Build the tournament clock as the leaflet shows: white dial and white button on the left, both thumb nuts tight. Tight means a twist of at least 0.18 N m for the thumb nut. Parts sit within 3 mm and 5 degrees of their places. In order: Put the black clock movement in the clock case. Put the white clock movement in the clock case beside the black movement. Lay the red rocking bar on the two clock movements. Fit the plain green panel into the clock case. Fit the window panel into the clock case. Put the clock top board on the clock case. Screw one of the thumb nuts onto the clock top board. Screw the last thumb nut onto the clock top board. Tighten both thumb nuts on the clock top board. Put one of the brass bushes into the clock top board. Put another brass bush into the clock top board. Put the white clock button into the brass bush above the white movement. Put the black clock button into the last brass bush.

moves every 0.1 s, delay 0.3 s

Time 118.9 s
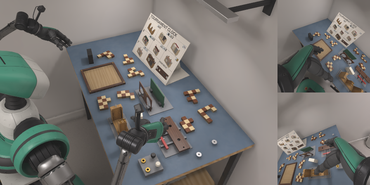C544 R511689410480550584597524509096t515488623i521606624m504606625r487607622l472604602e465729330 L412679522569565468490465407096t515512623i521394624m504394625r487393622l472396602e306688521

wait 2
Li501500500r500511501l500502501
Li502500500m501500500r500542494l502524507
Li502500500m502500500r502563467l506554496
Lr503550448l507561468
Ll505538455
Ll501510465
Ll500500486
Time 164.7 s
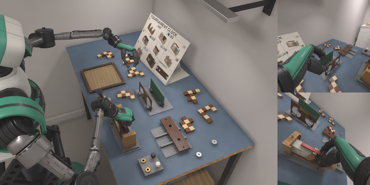C544 R484743450498600504593500536007t515535624i523557625m506558625r490542556l478542551e453711355 L492721536520578440403526501022t515472624i524435625m507434625r490460566l478462560e379685547

hold
hold
hold
Rt501507498i500496499m500498499 L506502498504498502500
Rt499500500i500499500m500499500 L513505495507495504500
Rt500499500i500501500m500501500 L521507492510493506500
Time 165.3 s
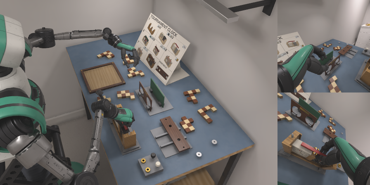C544 R484744450498600505593500537007t515535624i523557625m506558625r490542556l478542551e453711354 L492721536520578440403526501022t515472624i524435625m507434625r490460566l478462560e379685547

Rt500499500i499502500m500502500 L525509491512491508500
Rt500498500i500503500m500502500 L528510490513489509500
R500498500t500498500i500503500m500503500 L528511491514489508500
R500492499t500495500i500505500m500505500r500500503l500500502 L529511491514489508500
R500485499t501496500m500504500r500499504l500499503 L529510491514489508500e535485485
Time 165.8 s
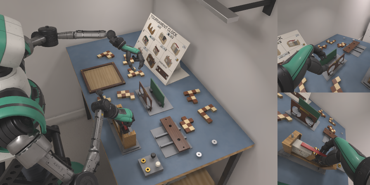C544 R484744450498600505593500536011t514533624i523559626m506560625r490542556l478542551e453711354 L500724533518586453402517495022t515472624i524435625m507434625r490460566l478462560e385682546

R502478498i500503500r500497504l501497504 L529510491515489508500
R505473494502499501500r500499505l501498505 L529511491515489508500
R516476482507495502500r500500504l500500503 L529511491514489508500
R526481470511491502500r500501503l500500503 L527509491513489507500
R530484463513489502500r500500502 L522507492511491506500
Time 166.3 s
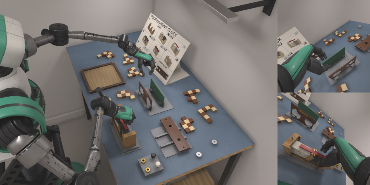C544 R485738450498600505593500537021t515529624i523565626m506565625r490541560l478540554e454710355 L515731529510597478402505478022t515472624i524435625m507434625r490460566l478462560e403675538

R530485462513489503500r500500502 L515505494508494504500
R531485463513489503500l501500501e487462456 L507502498505497502500
R531486464514489503500r500500501
R532488464514490502500
R532491463514490502500
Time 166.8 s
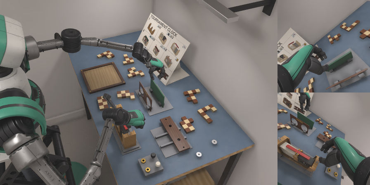C544 R497728436492597522586496550022t515528624i523565626m506565625r490541565l478539559e450698334 L527736525500600498407499463022t515472624i524435625m507434625r490460566l478462560e421673521

R533493463514490503500
R533494463514490503500 L500500499
R530495466513490502500
R527496469512490502500
R520497477509492502500
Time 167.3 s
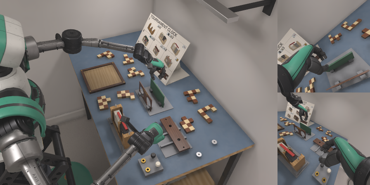C544 R513722417481589542576486564022t515528624i523565626m506565625r490541566l479539559e445685321 L528736526499600500407499462022t515472624i524435625m507434625r490460566l478462560e422673520

R513498485506495501500
R506499492503497500500
R502499497501499500500
hold
hold
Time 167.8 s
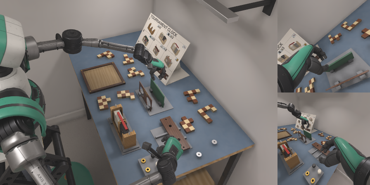C544 R526720403471578555566475571022t515528624i523565626m506565625r490541566l479539559e448693328 L528736526499600500407499462022t515472624i524435625m507434625r490460566l478462560e422673520

L498510500499499499500
L496520501499498499500
L496525502
L498523501500499500500
L499519500
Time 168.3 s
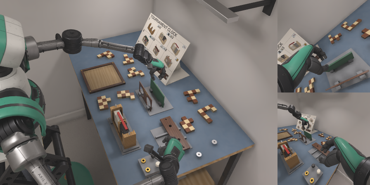C544 R527720402470578555566474571022t515528624i523565626m506565625r490541566l479539559e449693328 L528737526500600500408500462022t515472624i524435625m507434625r490460566l478462560e421674520

L500513500
L500507499
hold
hold
hold
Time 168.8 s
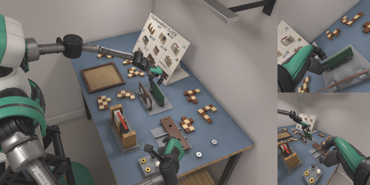C544 R527720402470578555566474571022t515528624i523565626m506565625r490541566l479539559e449693328 L526748526500600500408500460022t515472624i524435625m507434625r490460566l478462560e421679518

hold
L500499500
hold
L500499500
hold
L500499500
hold
Lt500498500i500503500m500502500
Lt500496500i500505500m500504500
Lt500496500i500505500m500504500
Lt500496500i500505500m500505500
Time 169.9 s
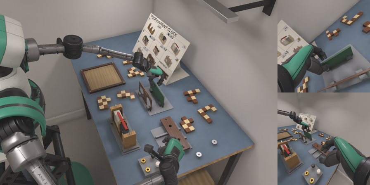C544 R527720402470578555566474571022t515528624i523565626m506565625r490541566l479539559e449693328 L527749526500600500408500460022t515472624i524435625m507434625r490460566l478462560e422679518

Lt500496500i500505500m500505500
Lt500496500i500505500m500505500
Lt500496500i500505500m500505500
Lt500496500i500506500m500505500
Lt500501500i500501500m500505500
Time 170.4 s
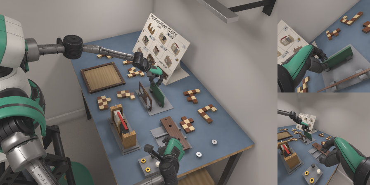C544 R527720402470578555566474571022t515528624i523565626m506565625r490541566l479539559e449693328 L527749526500600500408500460009t515466624i524443626m507442625r490460566l478462560e422679518

Lt500497499i499503499m500501500
Lt501489497i499505498m499502498r500500498l501499498
Lt501482494i498507497m499505497r500500497
Lt502482493i498509496m499507496r500500497l501500497
Li498510496m500508496r500500497l501500497
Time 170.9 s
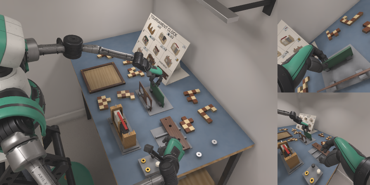C544 R527720402470578555566474571022t515528624i523565626m506565625r490541566l479539559e449693328 L527749526500600500408500460004t515465625i524447626m507446626r490459566l478461560e422679518

Lr500500497
Li497510496r500500497l500500498
Lt501483494r500500497l500500498
Rt500497500i500503500m500503501 L500498500
Rt500492500i500508500m500508501 L500492500r500499497l500499498
